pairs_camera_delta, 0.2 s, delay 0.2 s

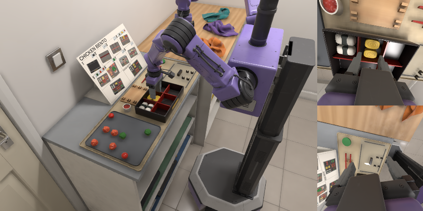R 140 -408 1336, 4 72 69, 100 2 -7, 94. L -15 -66 1201, 4 72 69, 46 -63 63, 50. Base. Camera 850, -4 -72 -69

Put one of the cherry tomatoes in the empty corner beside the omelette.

R: position x=+0 y=+0 z=-1 | L: position x=-78 y=+4 z=-48 rotation rx=+0.8 ry=+11.2 rz=+10.9 | base forward=+0 left=+0 turn_left=+0.0
